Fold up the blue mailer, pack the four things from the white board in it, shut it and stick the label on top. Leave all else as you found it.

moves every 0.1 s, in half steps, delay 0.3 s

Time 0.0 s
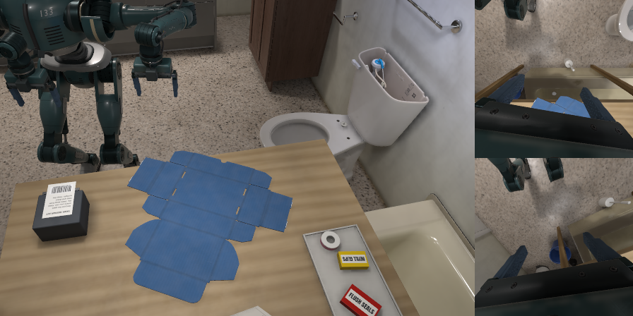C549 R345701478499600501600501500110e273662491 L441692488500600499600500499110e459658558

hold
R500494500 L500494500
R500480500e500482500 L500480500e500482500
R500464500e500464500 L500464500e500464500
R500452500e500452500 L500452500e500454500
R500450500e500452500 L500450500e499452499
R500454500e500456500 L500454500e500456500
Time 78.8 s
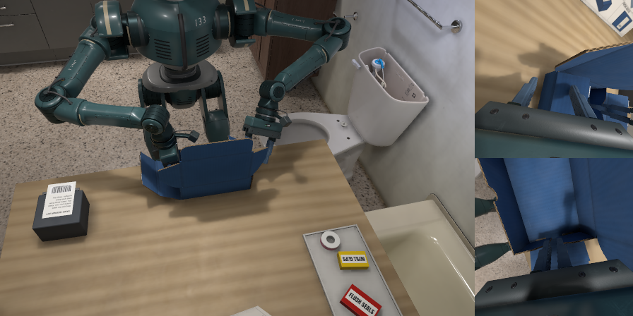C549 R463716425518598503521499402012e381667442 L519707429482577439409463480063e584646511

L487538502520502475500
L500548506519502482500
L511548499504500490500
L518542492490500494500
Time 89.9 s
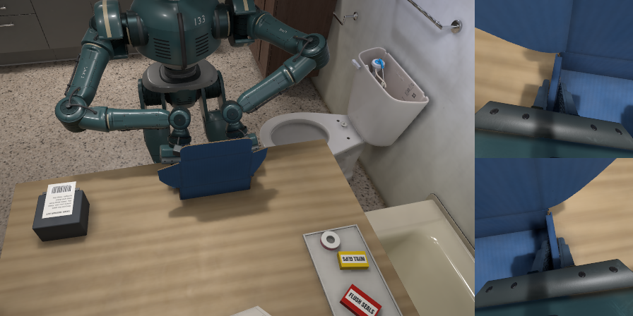C549 R462727417494585448405480477019e391677443 L516725429527585454404520482020e563645483

R505534497493502505507 L503534497497496495500
L503534497495496493507
hold
R507532498495504503507
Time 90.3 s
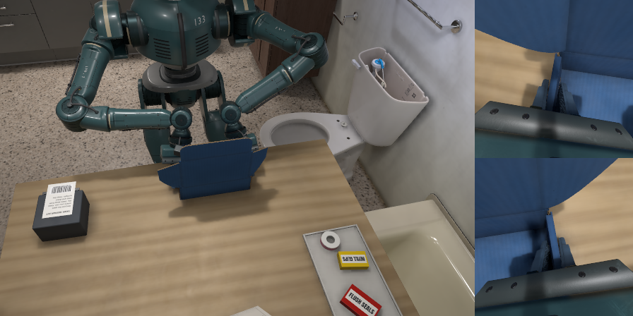C549 R462727417493585448405478478020e392676442 L517725429528585455404522482022e561644482

hold
hold
R510522498495502490513 L500524497492496506512
R513512498499502480500 L498514496490496518500
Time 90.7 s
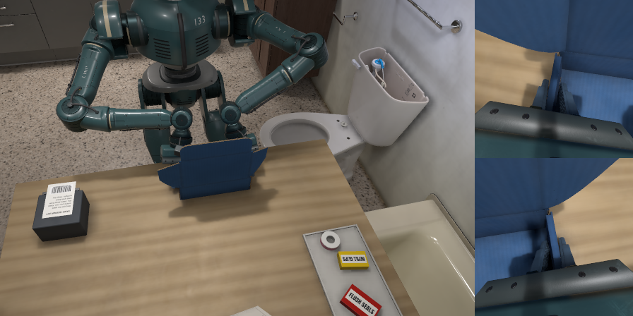C549 R462727417492585448405478478021e392676442 L517726429529585455404522481022e561644482

R508498497497504476500 L498500496489496522500
R507484495497504473500 L500486494486498522500
R503470497497502479500 L500472494488500516500
R503462500498500487500 L497464497492500512500
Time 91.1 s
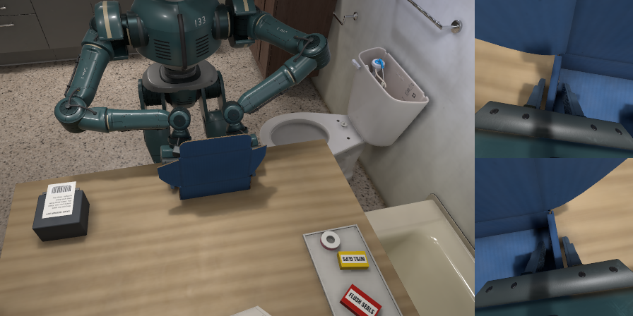C549 R463727417498587450404485478034e390677443 L516726429522587455403515481034e564645484

R503476500 L497474497
R501494499500500497500 L499492499
hold
R500502500
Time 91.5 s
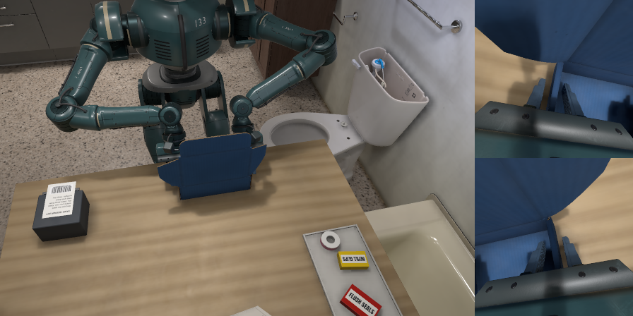C549 R464721417510586450402499479034e384676444 L516721428512586450402501479034e570644490

hold
hold
L501504501
R499504501
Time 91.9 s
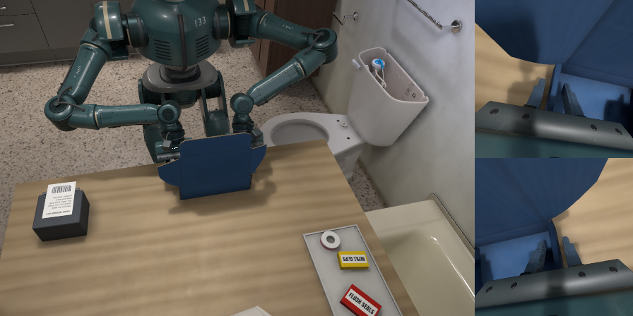C549 R464720417511586450402500479034e383676444 L515719428511586450402500479034e570644491

L503504500
hold
R500500500 L500502500
hold
R500480500 L500480500499500501540
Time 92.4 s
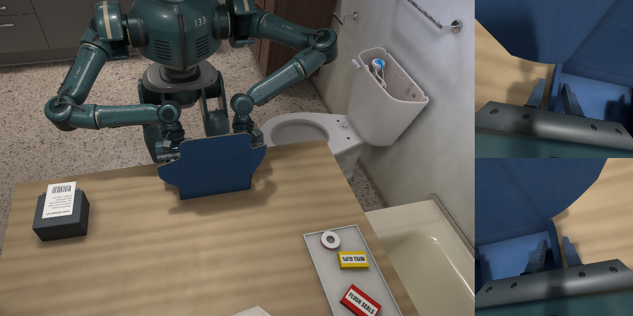C549 R464721417511586450402500479034e383676444 L516720428511586450402500479034e570644491

R500442500 L503440500499500501540e505464515
R481418497501500501500 L523424513493502496540
R453420490506500502500 L556440531482506490540
R422436482513500503500 L587470540474508485540
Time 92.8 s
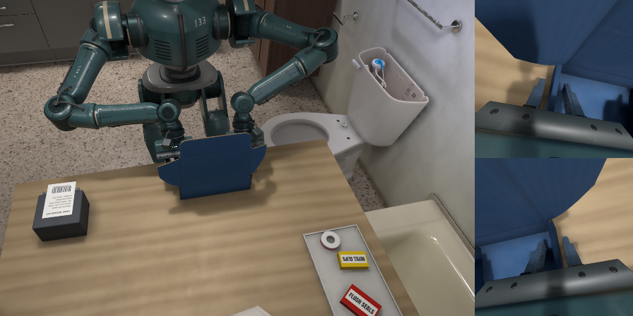C549 R464717417511586450402500479034e383675444 L516717428511586449402500479040e571644491

R398460476517500505500 L607496536471508482540e566526612
R382476473517500505500e404470538 L608510508476506484539e549528595
R378480472519500503500 L600514463488502492500
R405484477516500503500 L589514424497500500500e505518510
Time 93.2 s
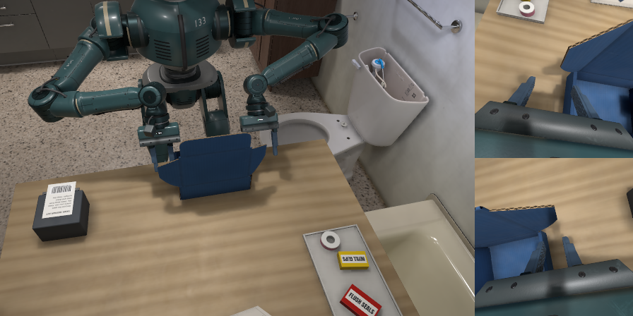C549 R452702414509589456402500479034e376667444 L530706435515576437402505483076e580639505

R455494490 L575514404504498504500e491510474
L567512394507496507500e478496446
L563508390509496508500e471494434
L563506390509494508500e465498428
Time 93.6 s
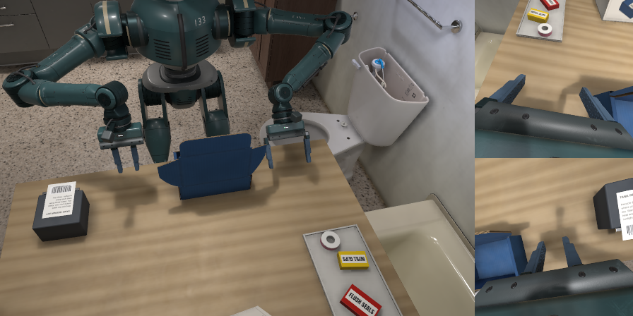C549 R430698410508594467402500479034e358662452 L550708425517570431402508484110e586644518

L562508392509494508500e456504420
L558508396507496507500
L551506404506496505500
L543510415506496505500e446552431
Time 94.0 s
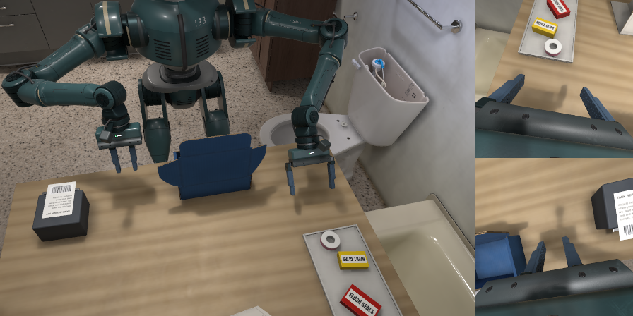C549 R430698410507594466402500479034e357662453 L564710402515576436402504481110e581644506

L530530433504498504500
L517554456
L504542474500500503500
L498518490
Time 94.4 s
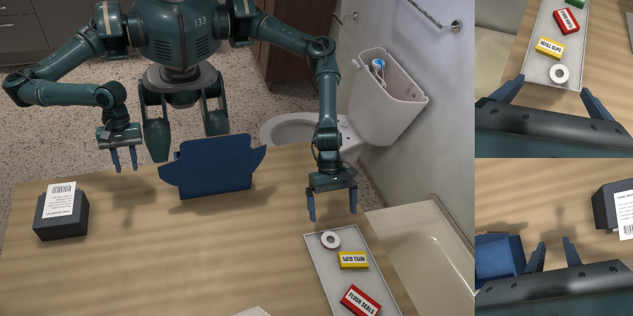C549 R430698410507594466402500479034e357662453 L575712382514579441402501478110e570650490

hold
L497502500
hold
hold
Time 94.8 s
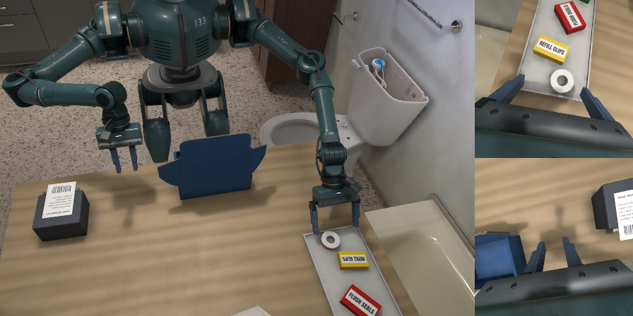C549 R430698410507594466402500479034e357662453 L577719378513580441402500478110e563658483

R499500499 L497500500
L497498500
hold
L500500500
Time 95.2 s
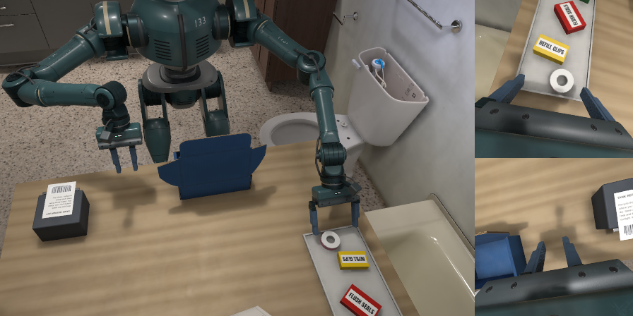C549 R430698410507594466402500479034e357662453 L577720378513580441402500478110e563658483

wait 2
L497514495
L498528490
L498534487
L499530489
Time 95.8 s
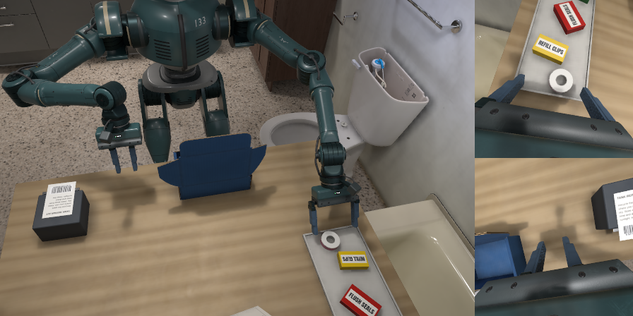C549 R430698409507594466402500479034e357662453 L577719378513580441402500478110e563658483

L499526499
L499522507
R500500500 L496520520
L492524536506500500500
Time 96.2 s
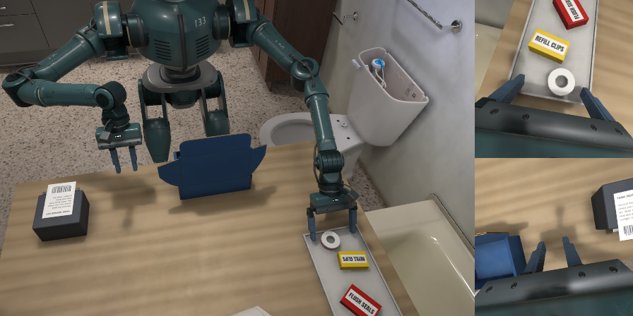C549 R430698409507594466402500479034e357662453 L576726376513580441402499478110e558663480

L488526553510500501500
L484526566513500501500
L480526576514500502500
L481526582516502500500
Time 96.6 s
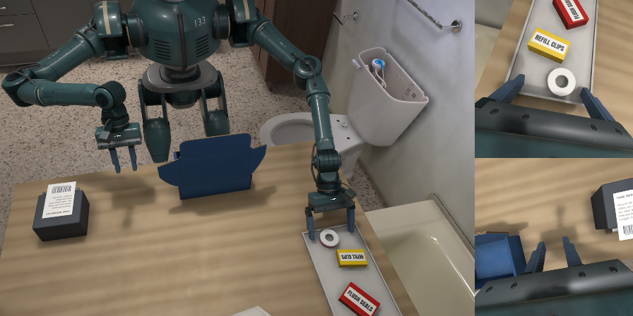C549 R430698410507594466402500479034e357662453 L575726378513579440402499478110e562662483

L481526585517502502500
L481526585517502502500e534480541
L481524582517500502500e526480540
L479524583517500502500e525486538
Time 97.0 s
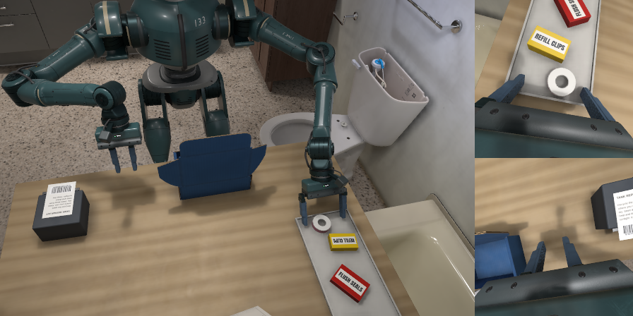C549 R430698410507594466402500479034e357662453 L572726391512582443402499478110e572655492

L481524585514500502500e525490541
L481524585514500502500
L481524585517500502500
L481522585517500502500
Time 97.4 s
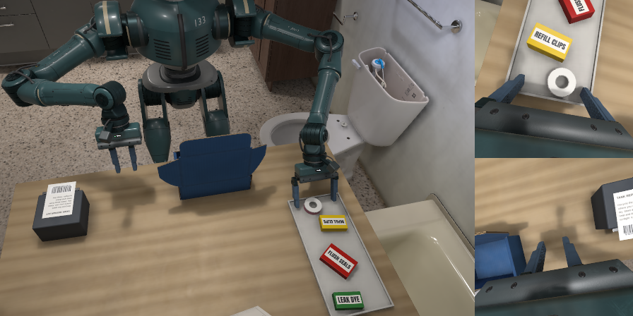C549 R430698410507594466402500479034e357662453 L567726407511586449402499478110e579650502

L481522585516500503500
L481522585514502502500
L479520583514500502500
L479520583516500503500e512498538
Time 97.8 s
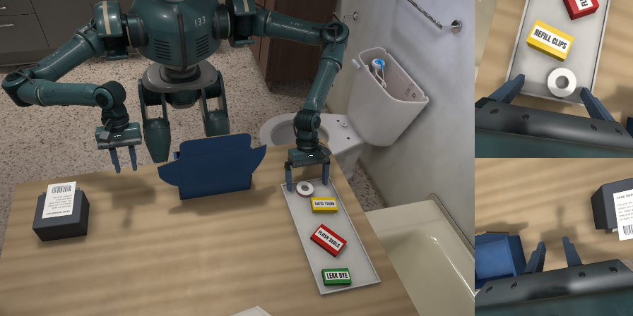C549 R430698410507594466402500479034e357662453 L563726422510589455402499478110e584649511

L481520582516500503500
L481520579514500502500
L483518573514500502500
L484518569
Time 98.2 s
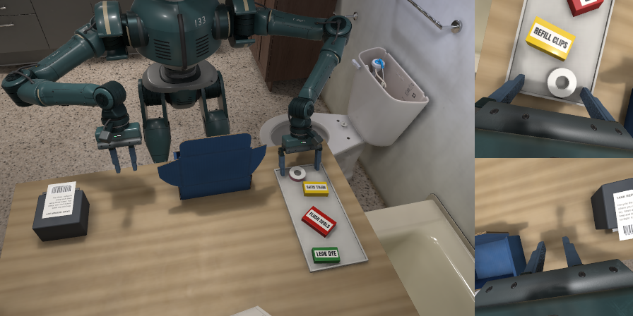C549 R430698410507594466402500479034e357662453 L559727437508592461402499478110e588648521

L484518563511500502500
L486516557511500502500e503516527
L495510530510500501500
L502498504
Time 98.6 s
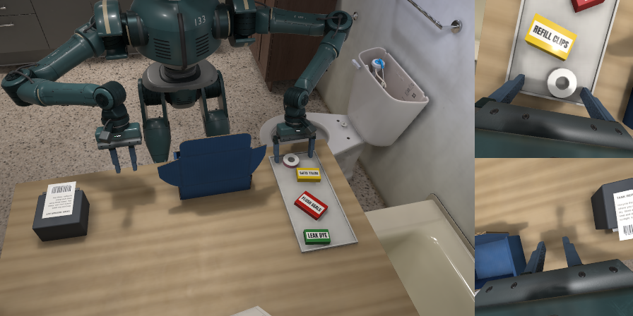C549 R430698410507594467402500479034e357661453 L556727451507594466402500478110e590649529

L504482493
L502464491
L500456494
L501458496
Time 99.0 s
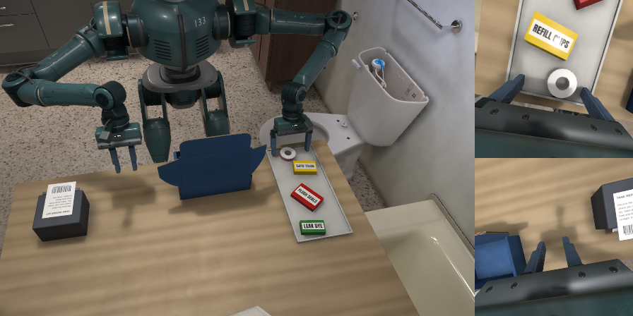C549 R430698410507594466402500479034e357662453 L555727457506595471402500478110e590650533

L500474497
hold
hold
hold
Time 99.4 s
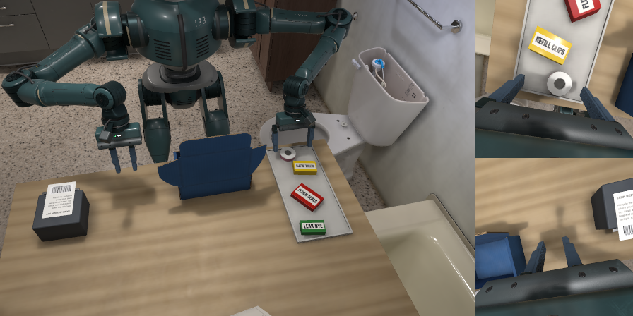C549 R430698410507594466402500479034e357662453 L555719456507596471402500478110e590648534

hold
hold
L503500500
hold
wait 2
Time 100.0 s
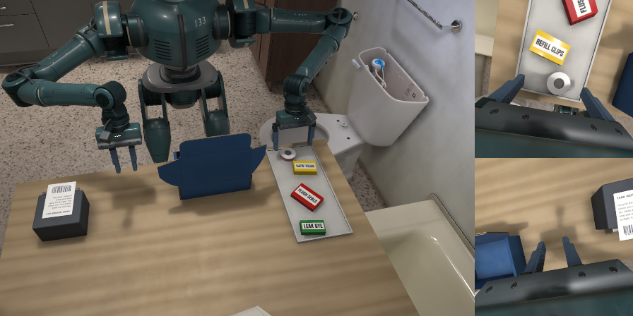C549 R430698410507594466402500479034e357662453 L555717455507596471402500478110e590648534

L500464500500500500471
L500430497501506499500
L502422483505526494500
L507438468509548490500
L507468456513566485500e492472458
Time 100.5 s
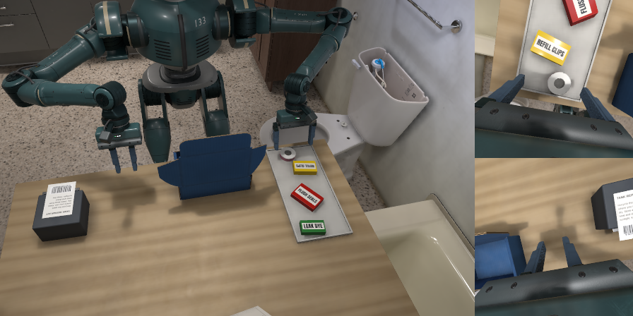C549 R430698409507594467402500479034e357662453 L555715455507596472402500478109e590648534

L507496450515576484500e488476447
L508508449515582484500e485486441
L507510450513582485500e484490446
L507510450512582487500
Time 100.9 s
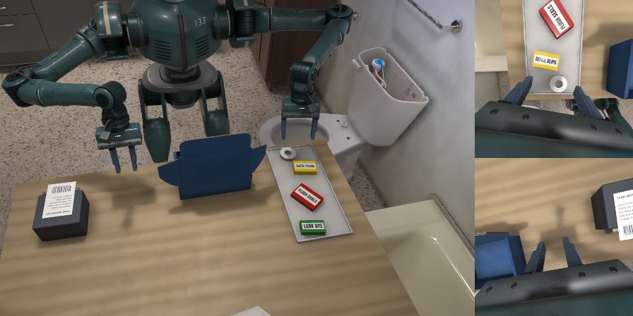C549 R430698410507594466402500479034e357662453 L556702450505597475401508510081e589643529

L508510449512582487500
L508510449512582489500
L508510449512584492500
L510510450512584492500
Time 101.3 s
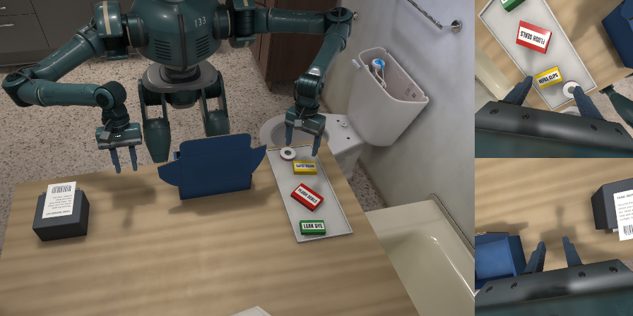C549 R430698410507594466402500479034e357662453 L558704439504598483426514565081e585640517

L508510449509584492500
L507510450510584495500
L507510450511584497500e461508444
L508508449510586498500e455506442
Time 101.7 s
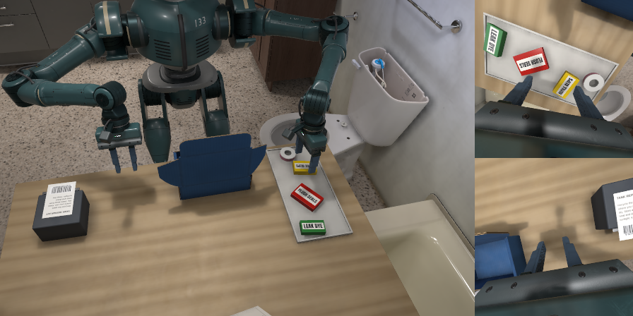C549 R430698410507594466402500479034e357662453 L559706427502599490478510597081e580642505

L508512451510582498500e453516442
L506530463506562500500
L506548476504542501500
L505536488503520500500
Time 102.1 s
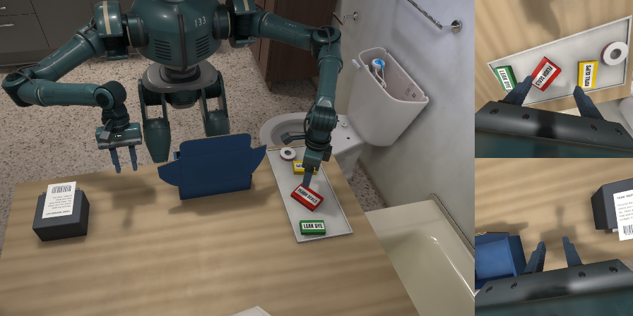C549 R430698410507594466402500479034e357662453 L561708416501600497539503592081e572644492

hold
L500500500499500499500
hold
hold
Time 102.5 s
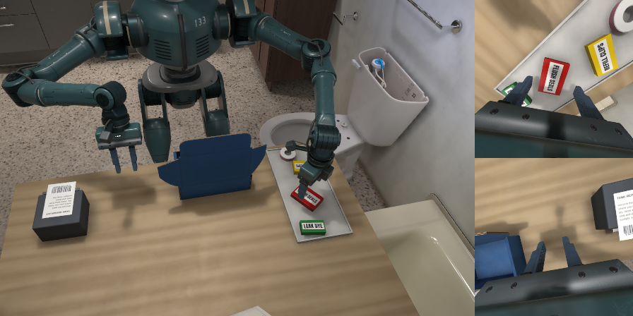C549 R430698409507594466402500479034e357662453 L562715411500600501567500574081e565649485

L503516497500502500495
L502532494
L501538496500502500495
L500532497
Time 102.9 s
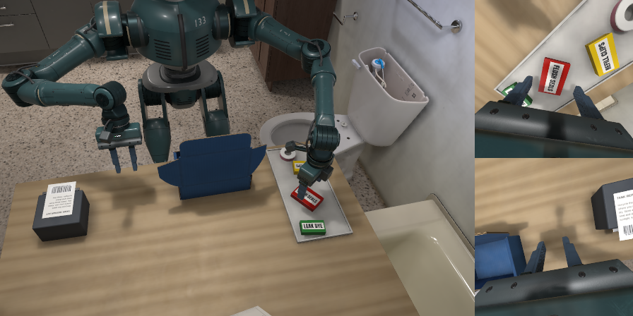C549 R430698410507594466402500479034e357662453 L562715411500600500567500574081e565649485

L500530500500500500495
L500528500
L500518500500500500495
hold
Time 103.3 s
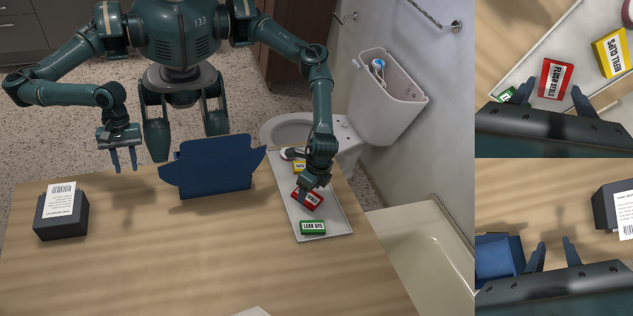C549 R430698410507594466402500479034e357662453 L562722410500600500568500573071e564653484

L500500500500500500495
hold
L500500500500500500495
hold
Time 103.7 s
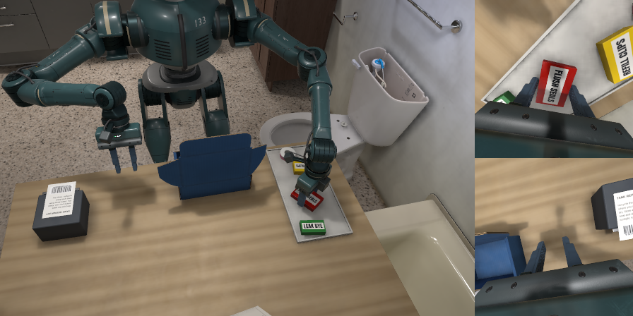C549 R430698410507594466402500479034e357662453 L562726410500600500568500573061e563655483

L500494500
L500470500500500500505
L497442503499504501500
L484430521492516509500
L470438543485528516500
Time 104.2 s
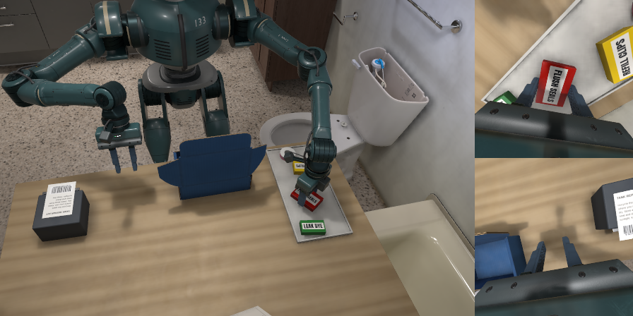C549 R430698410507594466402500479034e357662453 L562726410500600500568500573057e563655483

L457462563479540521500
L445484577470550524500
L437494586465554525500e569508621
L430494593460556524500
